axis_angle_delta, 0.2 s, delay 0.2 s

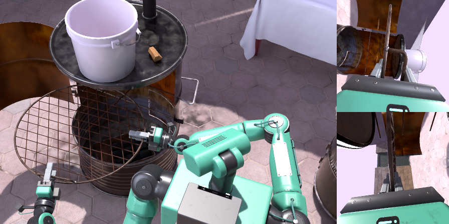R 281 415 777, -17 98 5, 8 7 -99, 10. L 2 613 804, 93 35 9, -8 -5 100, 51. Camera -634 -56 2065, 63 22 -75, 35 -94 2

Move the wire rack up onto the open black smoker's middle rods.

right position: 6.7 -0.1 0.0; rotation: 0.23 -0.01 -0.97 8.1; gripper: 0.1
left position: 9.5 3.7 -0.3; rotation: 0.19 0.02 -0.98 7.8; gripper: 3.9
